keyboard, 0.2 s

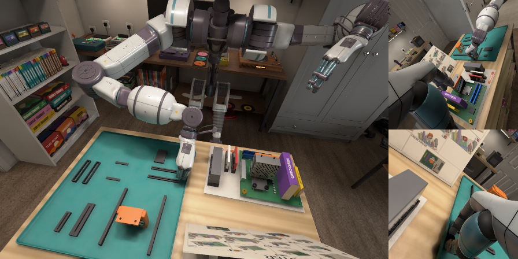R 0 669 452, -9 100 0, -21 -1 -98, 2, tips 22 41 153, 24 73 155, 8 54 91. L 517 309 656, 0 100 0, 75 0 66, 119, tips 21 12 152, 34 -127 155, 9 -129 155. Base. Camera 694, 4 67 74, 100 -7 0

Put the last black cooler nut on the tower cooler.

R> x2 thumb 0 1 -1 index 0 -1 -1 middle 0 1 -2
